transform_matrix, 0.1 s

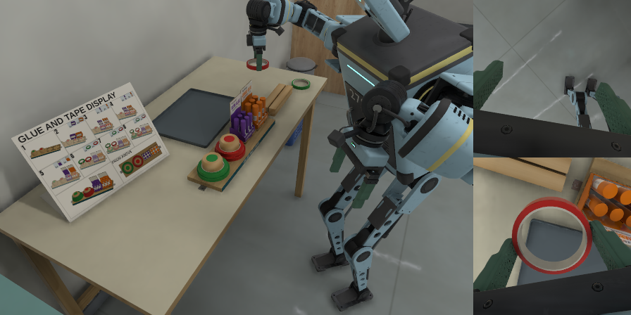R 323 -444 231, -1 -2 -100, 24 97 -2, 85. L 395 341 286, 20 1 -98, -12 -99 -3, 110. Base. Camera 779 807 833, -21 -74 -64, -96 29 -3
right matrix: -0.972 0.236 -0.005 0.323 0.236 0.972 -0.017 -0.444 0.001 -0.018 -1.000 0.231; gripper: 0.085
left matrix: 0.972 -0.117 0.202 0.395 -0.121 -0.993 0.007 0.341 0.199 -0.031 -0.979 0.286; gripper: 0.110
base: 0.000 0.000 0.000

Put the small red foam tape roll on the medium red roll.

right matrix: -0.991 0.133 -0.004 0.343 0.133 0.991 -0.018 -0.395 0.001 -0.018 -1.000 0.243
left matrix: 0.972 -0.117 0.202 0.395 -0.121 -0.993 0.006 0.341 0.200 -0.031 -0.979 0.286
